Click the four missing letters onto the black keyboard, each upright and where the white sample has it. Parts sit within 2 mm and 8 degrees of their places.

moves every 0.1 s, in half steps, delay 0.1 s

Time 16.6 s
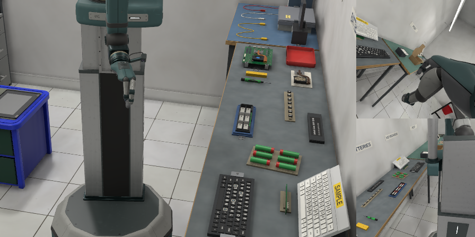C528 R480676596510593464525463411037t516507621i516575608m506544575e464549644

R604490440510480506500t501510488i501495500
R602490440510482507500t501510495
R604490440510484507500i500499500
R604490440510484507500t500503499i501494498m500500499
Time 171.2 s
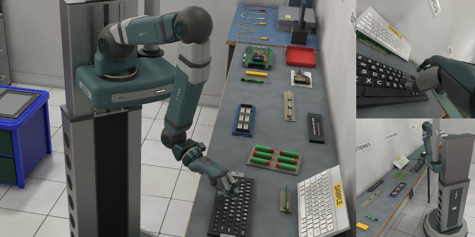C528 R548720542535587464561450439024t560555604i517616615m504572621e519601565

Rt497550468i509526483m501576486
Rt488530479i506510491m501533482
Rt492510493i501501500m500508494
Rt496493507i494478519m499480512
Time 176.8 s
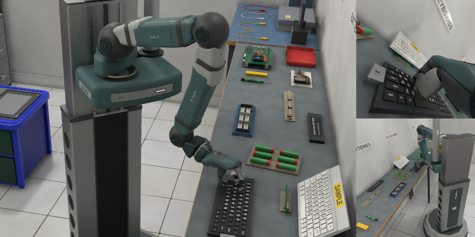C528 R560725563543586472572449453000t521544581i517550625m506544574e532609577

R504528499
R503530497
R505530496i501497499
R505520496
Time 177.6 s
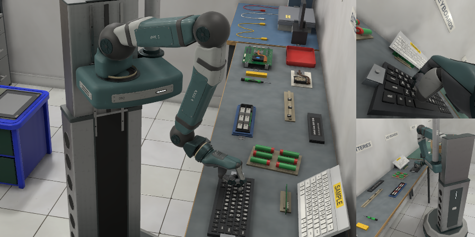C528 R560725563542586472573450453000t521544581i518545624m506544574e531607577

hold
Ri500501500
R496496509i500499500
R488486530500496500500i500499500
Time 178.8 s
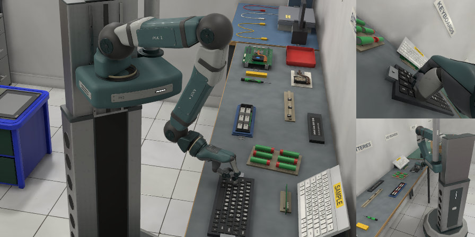C528 R557725572544586474575449457000t521544580i517550625m506544574e535610580

R503526497
R503530497
R503532497i501494498
hold
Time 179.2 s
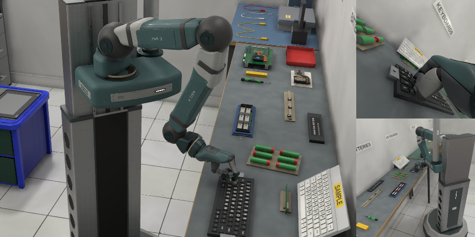C528 R556725572545585474574448457000t521544580i516552626m506544574e535612580

R507520494
R507502494
R507494496i501492497
Ri501495498
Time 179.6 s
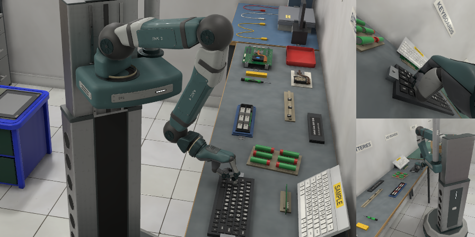C528 R557725571544586475575450457000t521544580i517547624m506544574e534609580

R500498500
hold
hold
R489476484500506500500i500502501
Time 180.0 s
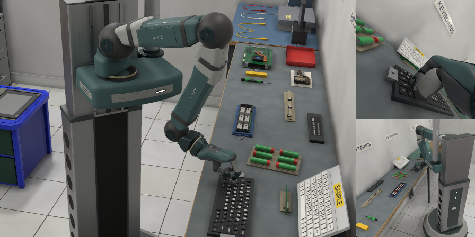C528 R557725571543587475575450457000t521544580i518545623m506544574e534609580

R476454467500510500500
R463454450500516500500
R454462434500522500500
R450470425500526500500i499501500
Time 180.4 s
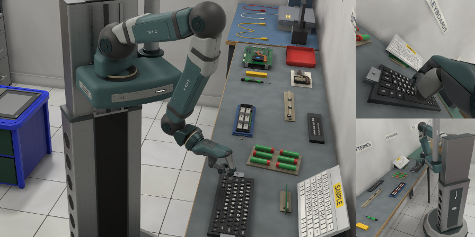C528 R550715561540587470569450448000t521544580i518547624m506544574e526599575

R447474421500526500500
R448480425500524500500
R454488434500522500500i500499500
R472494458i500498500
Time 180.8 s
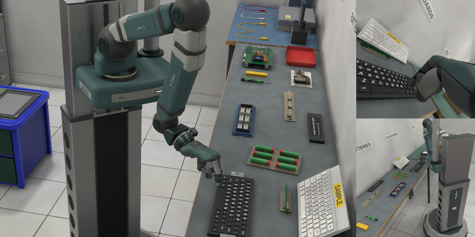C528 R539711546534587464559450436000t521544580i517548624m506544574e514593566

R489498484498504501500i500499500
Ri500501500
hold
hold
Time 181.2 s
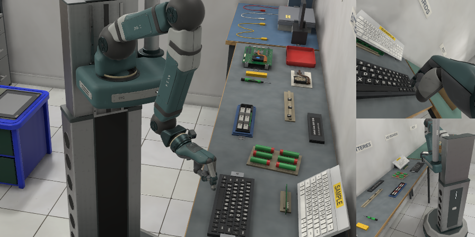C528 R538710544533586462558450435000t521544580i518546624m506544574e513593565

Ri500502501
Ri500502501
hold
hold
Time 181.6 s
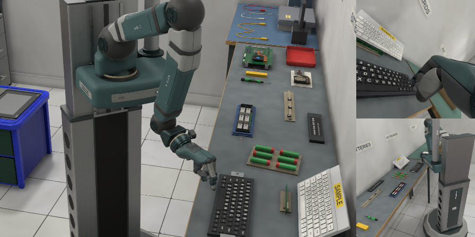C528 R538710543533586462558450435000t521544581i518547624m506544574e513593565

Rt500501502i499504501
Rt499499516i499515504m499501510
Rt497483537i500536504m498513533
Rt495454540i502548501m498541547
Rt496449525i504544496m499554538
Rm500543517
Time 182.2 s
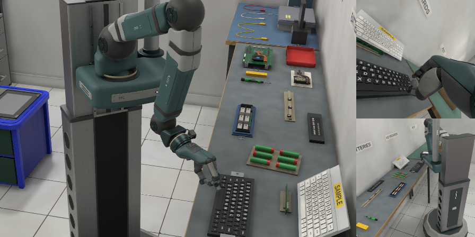C528 R538711543533586462558450435046t517516623i518586629m504567618e513593565

Rt499483499
Rt499492499m500513499
hold
hold
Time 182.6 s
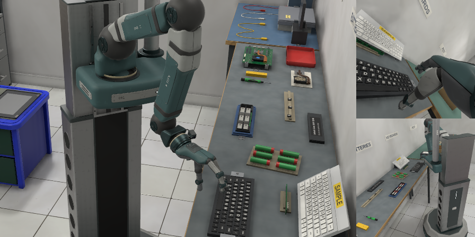C528 R538711544533586462558450435096t515489623i520602626m504603626e513593565

hold
hold
hold
hold
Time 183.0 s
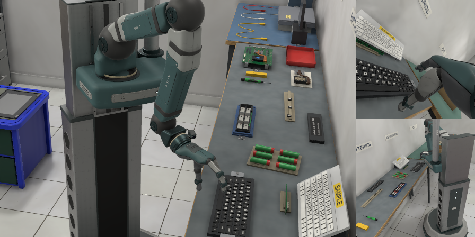C528 R538711544533586462558450435096t515488623i521602625m504606625e513593565

hold
hold
hold
hold
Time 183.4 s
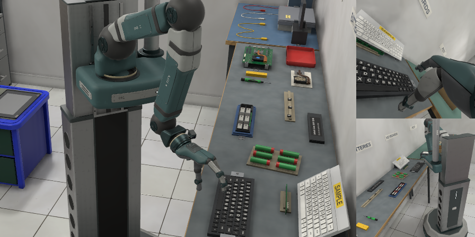C528 R538711544533586462558450435096t515488623i521602625m504606625e513593565

hold
hold
hold
hold
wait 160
done
